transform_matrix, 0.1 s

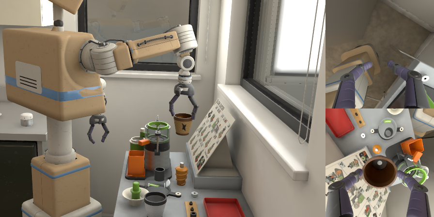R 453 -288 1081, 2 1 -100, -29 96 0, 79, tips 0 -48 146, 0 47 146. L 385 239 833, 0 0 -100, 95 -30 0, 35, tips 0 26 146, 0 -26 146. Base. Camera -775 -1276 1525, 72 65 -26, 68 -73 4
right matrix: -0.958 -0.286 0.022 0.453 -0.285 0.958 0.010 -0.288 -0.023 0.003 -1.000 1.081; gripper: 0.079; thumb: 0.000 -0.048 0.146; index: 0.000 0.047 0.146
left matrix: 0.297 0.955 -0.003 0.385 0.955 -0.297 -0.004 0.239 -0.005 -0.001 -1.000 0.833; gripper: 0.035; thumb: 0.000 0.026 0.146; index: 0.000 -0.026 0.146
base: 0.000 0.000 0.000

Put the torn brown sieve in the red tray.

right matrix: -0.985 -0.167 0.031 0.439 -0.167 0.986 0.008 -0.339 -0.032 0.002 -0.999 1.065; gripper: 0.064; thumb: 0.000 -0.027 0.144; index: 0.000 0.015 0.142
left matrix: 0.297 0.955 -0.004 0.385 0.955 -0.297 -0.004 0.239 -0.005 -0.002 -1.000 0.833
